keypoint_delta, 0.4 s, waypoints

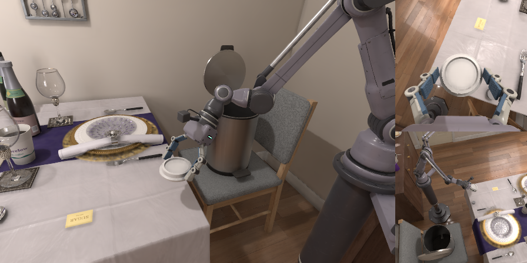R -35 389 482, -50 77 -40, -63 -1 77, 95. Camera 504, 3 49 87, 100 -6 0

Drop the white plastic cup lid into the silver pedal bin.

R577496613435497531509499560
